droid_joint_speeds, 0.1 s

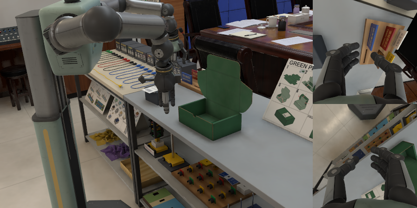R joints 115 57 -118 129 -67 10 71, 417 -215 212, 0 18 -98, 0 98 18, 28, tips 0 -24 145, 23 23 146, 0 22 147, -23 22 146. L joints 104 84 -113 103 -72 -11 -33, 471 541 157, 20 12 -97, 76 61 23, 28, tips 0 24 145, 23 -22 147, 0 -22 147, -23 -22 147. Torso joints 786. Base. Camera 484 -1455 738, -8 92 -38, 100 6 -7

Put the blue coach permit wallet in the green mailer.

[0.00, -0.01, 0.00, -0.01, 0.00, 0.00, -0.01, 0.78, 0.000, 0.000, 0.000, 0.000, 0.000, 0.000, 0.000, 0.000, 0.000, 0.000, 0.000, 0.000, -0.32, -0.22, -0.12, -0.60, 0.54, 0.06, -0.59, 0.78, 0.000, 0.000, 0.000, 0.000, 0.000, 0.000, 0.000, 0.000, 0.000, 0.000, 0.000, 0.000, 0.000, 0.000, 0.000, 0.00]
